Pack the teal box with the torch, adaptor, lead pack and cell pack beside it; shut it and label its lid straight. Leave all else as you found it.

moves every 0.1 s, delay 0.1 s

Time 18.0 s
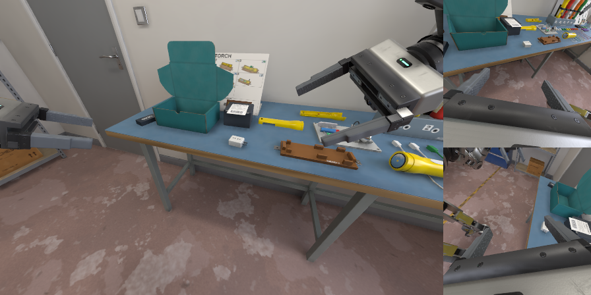C536 R538523314419555518493460592110e610547266 L427537324572547551558498419110e383569253

hold
R500498500 L500498500
R500493500e500493500 L500493500e500493500
R500486500e500485500 L500485500e500485500
R500479500e500479500 L500479500e500479500
R500475500e499476501 L500475500e499476502
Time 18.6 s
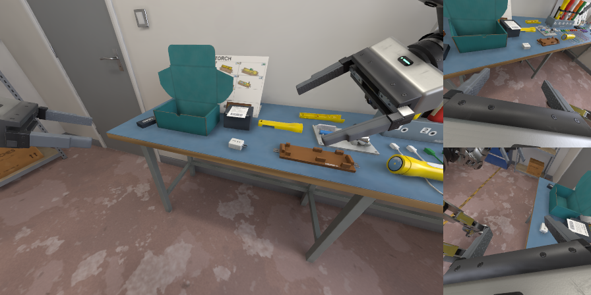C536 R538522314419555518493460592110e610547266 L427537324572547551558498419110e382570253

R500473500e499475502 L500474500e498475502
R500477500e500478501 L500477500e499478501
R500480500e500480500 L500480500e500480500
R500481500e500480500 L500480500e500480500
R500480500e500480500 L500481500e500481500
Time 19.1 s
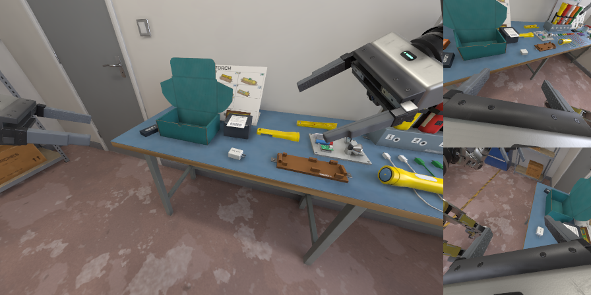C536 R538521314419555518493461592110e609546267 L427535324572547551558498419110e382569254

R500481500e500481500 L500481500e500481500
R500482500e500482499 L500482500e501482499
R500481500e500481499 L500481500e501480499
R500480500e500480499 L500481500e501480499
R500483500e501482498 L500483500e502482498
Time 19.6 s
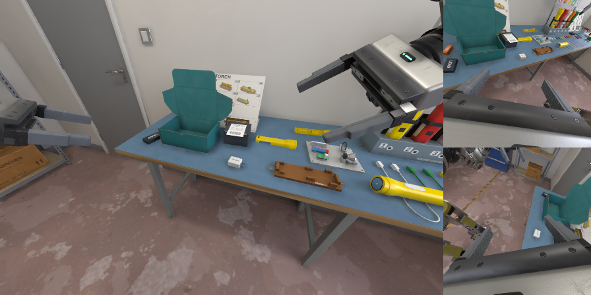C536 R538521315419555518493460592110e609547266 L427536324572547551558498419110e382569254

R500490500e501488498 L500490500e502488498
hold
hold
hold
hold
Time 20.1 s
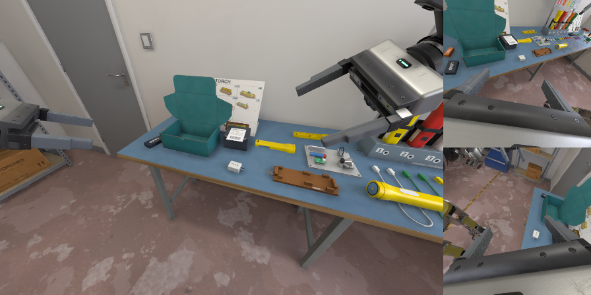C536 R538523314419555518493461592110e610547266 L427538324572547551558498419110e383569253

hold
B500500501
B500500507
B500500517
B500500528
R499500500 L499500499 B500500537
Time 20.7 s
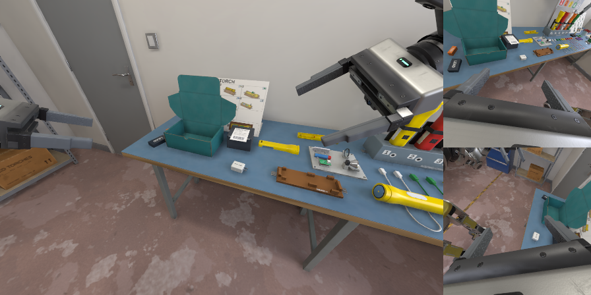C536 R538523314419555518493460592110e610547265 L427537324572547551558498419110e383569254

B500500546
B500500554
B500500561
L499500500 B500500567
B500500572
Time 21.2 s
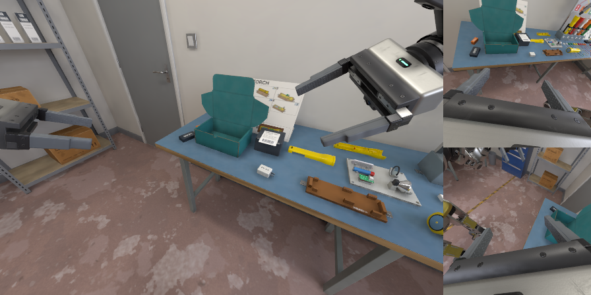C536 R537523314419555518493460592110e611547263 L427537324572547551558498419110e384569256

R499500500 B500500576
B500500579
B500500580
R500499500 B500500580
B500500578
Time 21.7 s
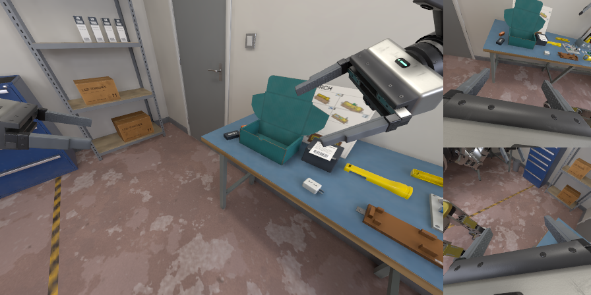C536 R537523315419555517493461592110e609547266 L427537324572547551558498419110e383569253

B500500576
B500500572
B500500567
B500500561
B500500554
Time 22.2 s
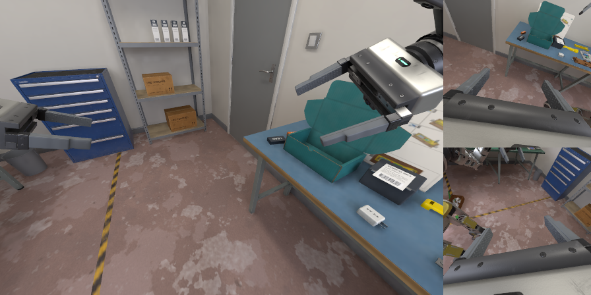C536 R537523315419555517493461592110e610546263 L427537324572547551558498419110e384569256

R501500500 B500500546
B500500537
L501500500 B500500527
B500500517
R501500500 L502500501 B500500507
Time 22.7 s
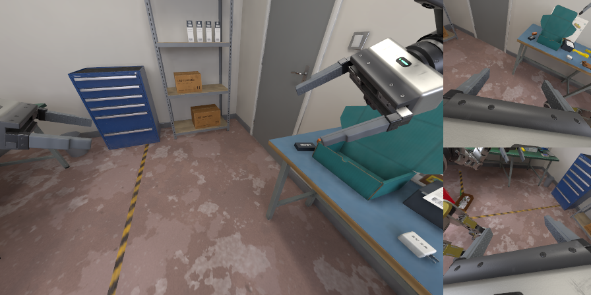C536 R537522315419555518493460592110e610546265 L427537324572547551558498419110e383569254

B505500501
B514500500
L500500501 B526500500
B536500500
B545500500
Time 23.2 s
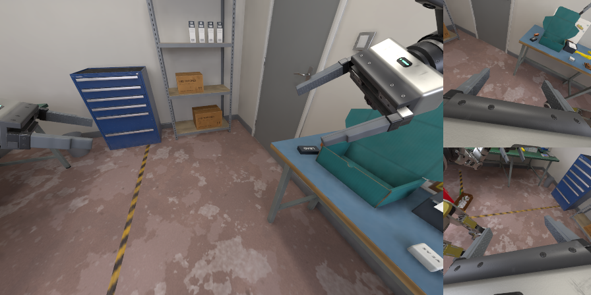C536 R538522315419555518493460592110e609547264 L427537324572547551558498419110e382569251

B553500500
B560500500
B564500500
B566500500
B566500500
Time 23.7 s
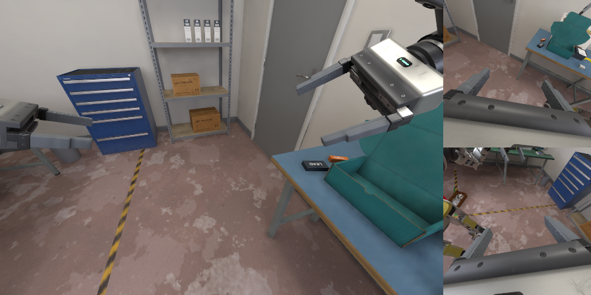C536 R538523315419555518493460592110e609546262 L427537324572547551558498419110e382569249

B565500500
B562500500
R500500499 B558500500
B551500500
B543500500
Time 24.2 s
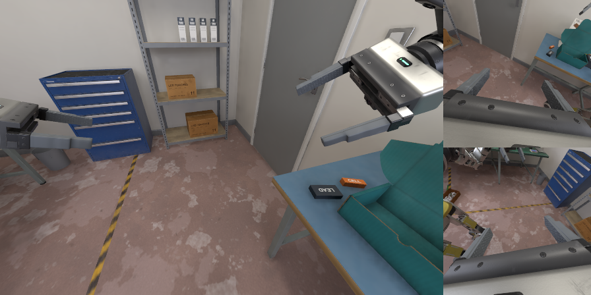C536 R538523314419555518493461592110e609546263 L427537324572547551558498419110e382569250

B533500500
B523500500
B512500500
B503500498
B500500492
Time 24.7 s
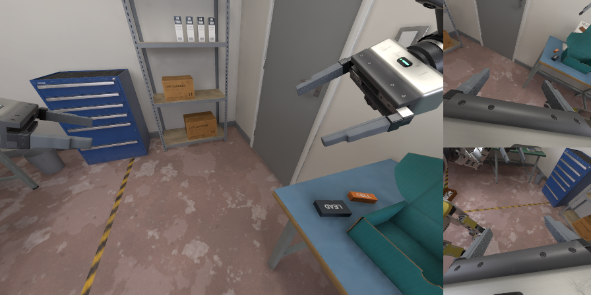C536 R538523314419555517493461592110e610546266 L427537324572547551558498419110e382569253

B500500482
B501500472
L501500501 B502500464
R501500500 B503500456
B503500448
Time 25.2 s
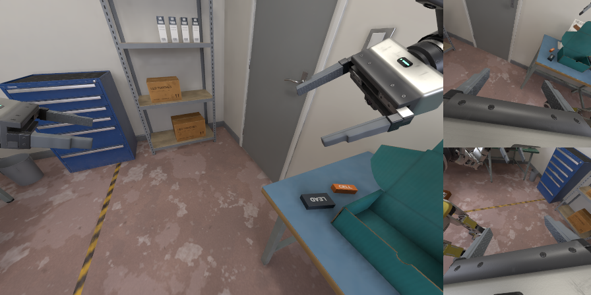C536 R538523314419555518493460592110e610547266 L427537324572547551558498419110e383569253

R501500500 L501500501 B502500440
B502500434
B503500429
B503500425
B503500422
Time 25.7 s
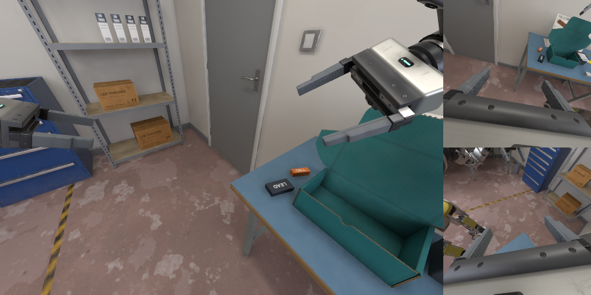C536 R538522314419555518493460592110e610547266 L428537324572547551558498419110e382569253

B503499420
B503499419
B503500419
B503500420
B503500422
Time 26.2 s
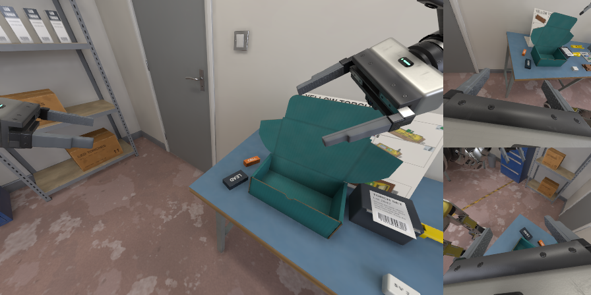C536 R538523314419555518493460592110e610547266 L428537324572547550558498419110e382569253

B503500426
B502500431
B502500436
B502500442
B502500449
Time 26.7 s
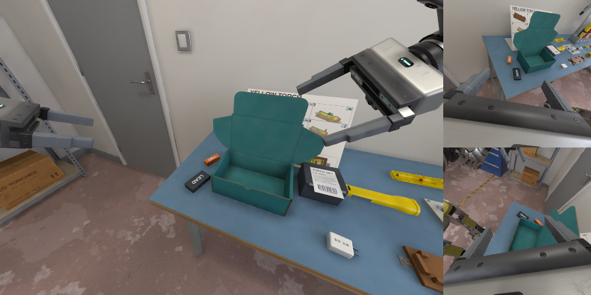C536 R538522314419555518493460592110e609547268 L428537324572547551558498419110e382569251

B502500457
L499500499 B502500466
B501500475
R499500500 B500500484
R499500500 L499500499 B500500492
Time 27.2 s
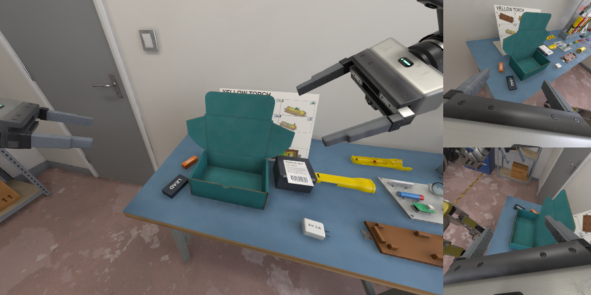C536 R538523314419555518493460592110e610547266 L427537324572547551558498419110e382569253

hold
hold
hold
hold
hold
L505509502499498501500
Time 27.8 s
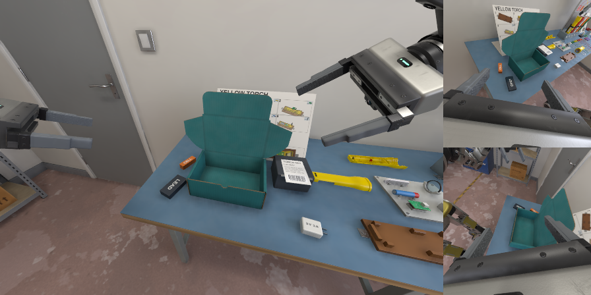C536 R538523314419555518493460592110e610547266 L427537324572547551558498419110e383569253

L510519505497495503493
L516531507495492505500
L520540509493490507495
L523545510493489508500
L524546510493489508495
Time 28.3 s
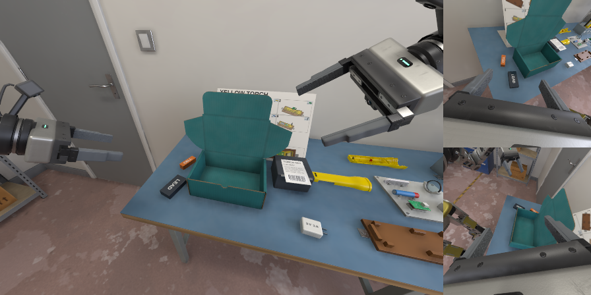C536 R538523314419555518493460592110e610547266 L435552328561557555569497427098e384571250

L524546510492488508500
L524546510492488508495
L523545510493489507500
L521541509493490507500
L516531507495492505500
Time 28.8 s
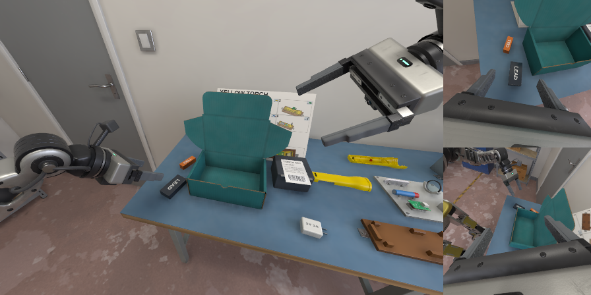C536 R538523314419555518493460592110e610546266 L448577333540572556583498444088e380566252

L509521505497494504500
L504511502
L501503501499499501497
L500500500500499500497
L500500500500500500500
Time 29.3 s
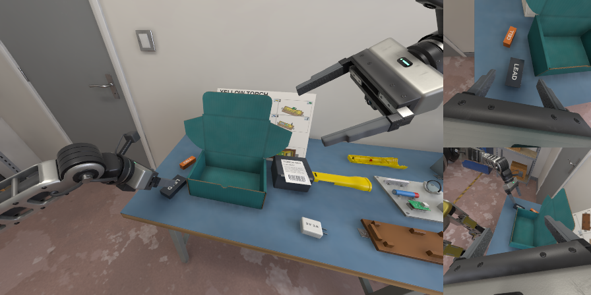C536 R538523314419555518493460592110e610546266 L452585335532577556586500450086e380561260

hold
hold
L502506503
L503514507
L505520510
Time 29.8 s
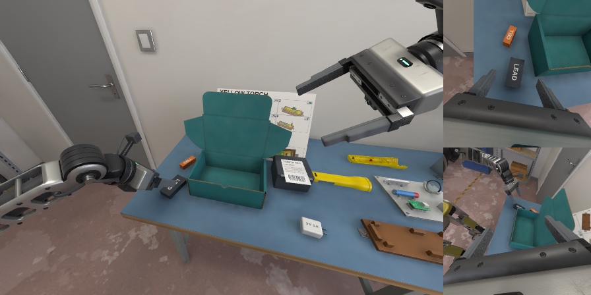C536 R538523314419555518493460592110e610547266 L452587336532577556586500450085e380562261

L506522511
L506522511500500499500
L505520509
L504517508
L504516507
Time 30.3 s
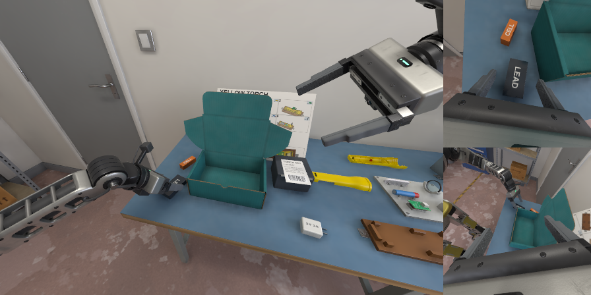C536 R538523314419555518493460592110e610547266 L455598341533577555586500450085e384569263

L504514506
L503511505
L502506503
hold
hold
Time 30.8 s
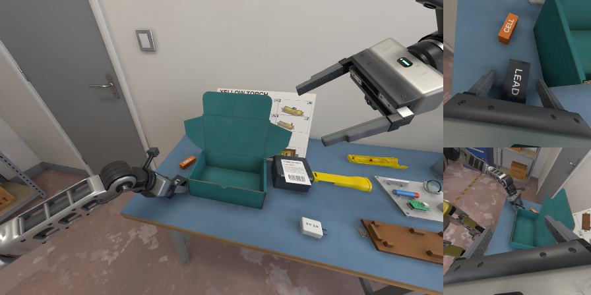C536 R538523314419555518493460592110e610547266 L457604344533576555586500450085e387573263

L500500500500500500460
L500500500500500500460
L500500500500500500463
hold
hold
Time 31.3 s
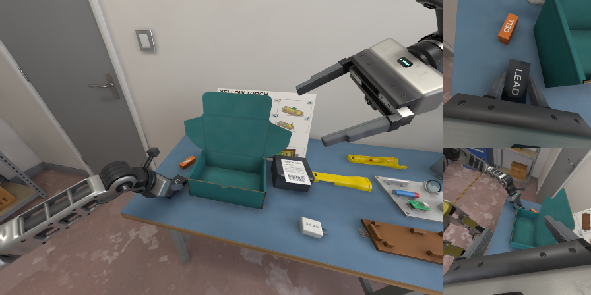C536 R538523314419555518493460592110e610547266 L457604344533576556586500450044e388573264

hold
L499491498
L498480497500500500490
L499471497
L502465498500499500500
L510462502499497501500
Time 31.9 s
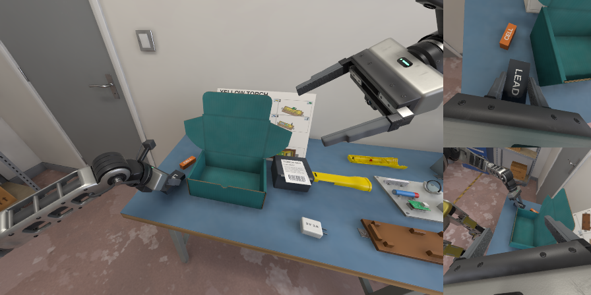C536 R538523314419555518493460592110e610547266 L456595342533576556586500450044e386570265

L519461507498496501500
L528464512498495500500
L534469514498493500500
L540477515498490501500
L544485514497489502500e550492549
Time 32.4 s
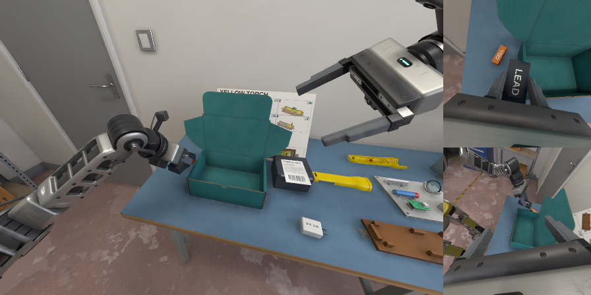C536 R538523314419555518493460592110e610547266 L470576348526579556591499459044e399571286

L546494513497487502500e544480544
L545501513497487501500e540476537
L539512513497489501500e532482526
L529522513498492500500e522487515
L516524509499496500500e508493506
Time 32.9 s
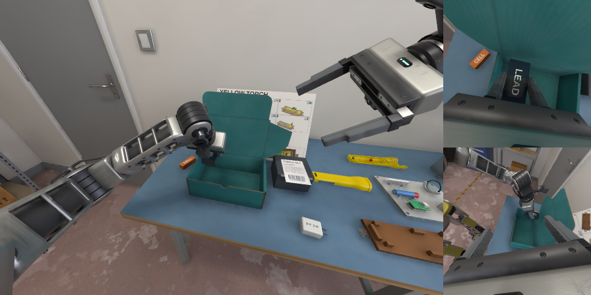C536 R538523314419555518493460592110e610546266 L491576354511582555598501479044e423563308

L506519506e500498501
L501511503500500499500
hold
hold
hold
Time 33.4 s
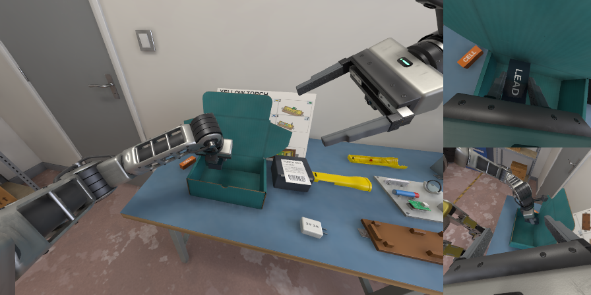C536 R538523314419555518493460592110e610547266 L495584357509583555599500483044e425562309

L500508501
L500516502
L500522502
L501525502
L501523502
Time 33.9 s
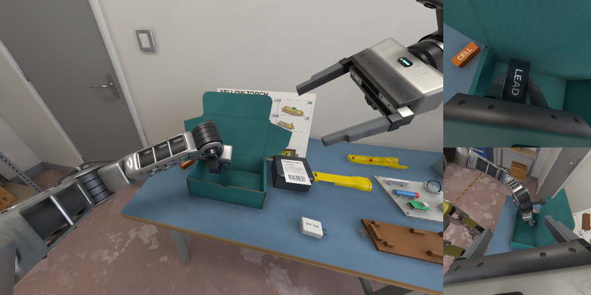C536 R538522314419555518493460592110e610546266 L496591358509583555599500483044e424564308

L500520501
L500517500
L500515500
L500513500
L500511500500500500510
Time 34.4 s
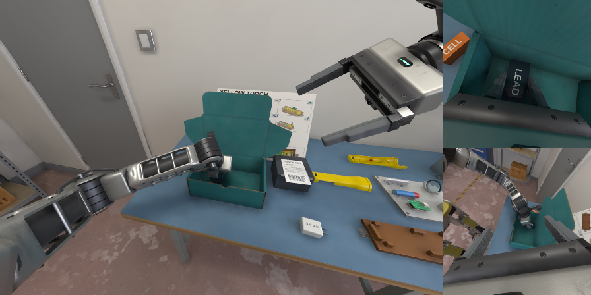C536 R538522314419555518493460592110e610547266 L496600358509583555599500483044e424568305

L500506501500500500508
hold
hold
hold
hold
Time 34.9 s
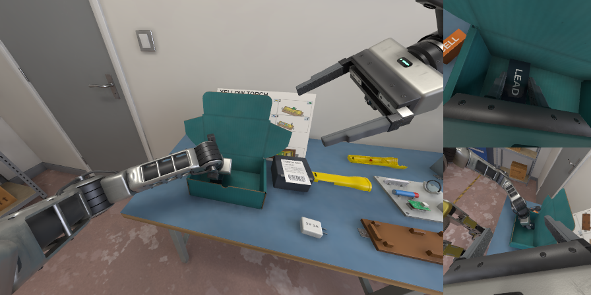C536 R538523314419555518493460592110e610547266 L496602359510582556599500483046e423569305

L500501500
hold
hold
hold
L500490500
L500479500
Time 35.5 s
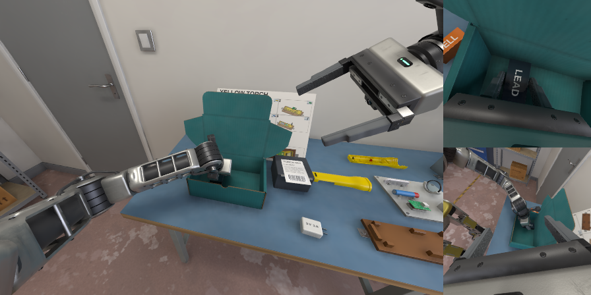C536 R538522314419555518493460592110e610546266 L496603358509583555599500483052e423569305

L499466499
L498457497
L494451496501501500500
L488454496502503499507
L474469502505508498500
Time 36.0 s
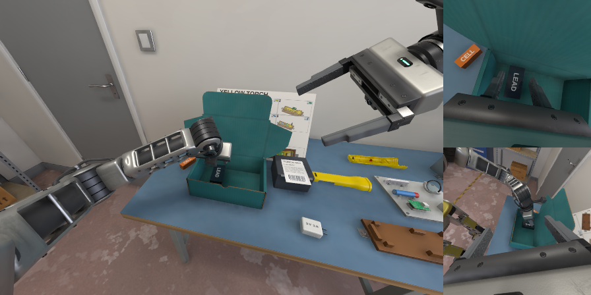C536 R538523314419555518493460592110e610547266 L495584357510582556598500482052e423562309

L461487509508512496509
L455501511509514495500
L457507511510514495500
L460513511510515496500
L462517510510515496500
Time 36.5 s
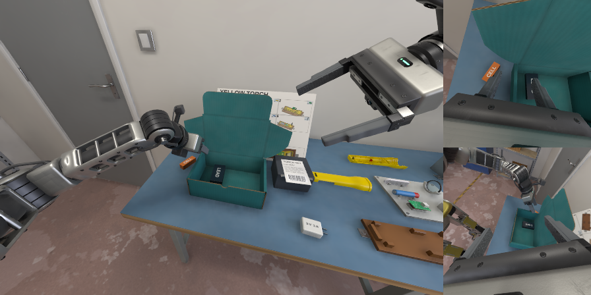C536 R538522314419555518493460592110e610547266 L475577361528573563592497462063e398557296

L466519509510514495500
L470518508509512495500
L477514506507509497500
L484510504505506498500
L492505502503503499500
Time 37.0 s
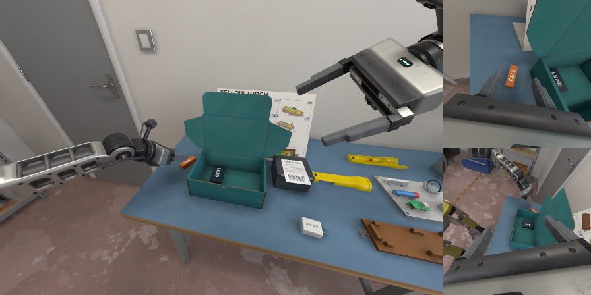C536 R538522314419555518493460592110e610547266 L458586366548560565581499441063e382549278

hold
hold
hold
L505508504500501500500
L509516509
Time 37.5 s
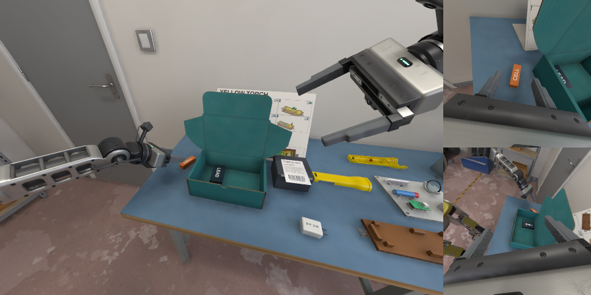C536 R538523314419555518493460592110e610547266 L456588366550557565579500439063e381548277

L511522513499501500500
L511523514
L511521512500501500500
L509518511
L508515510e510508509
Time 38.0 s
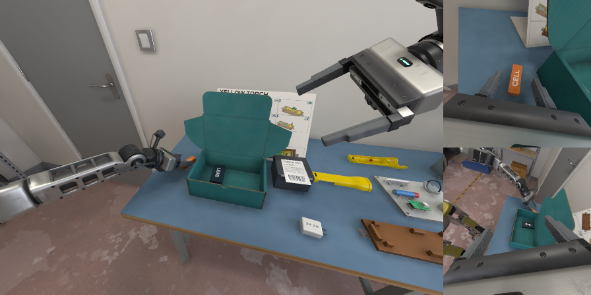C536 R538523314419555518493460592110e610546266 L462599373552558563578500437063e387557283

L506512508
L503507504
hold
L500501500
L500500500500500500460
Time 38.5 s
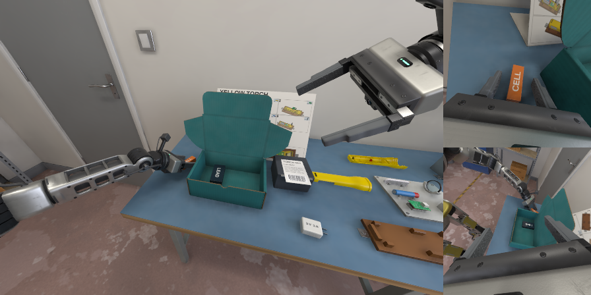C536 R538523314419555518493460592110e610547266 L464604375551558563578500437063e391560286

L500500500500500500460
L500500500500500500460
L500500500500500500487
hold
hold
L498492499
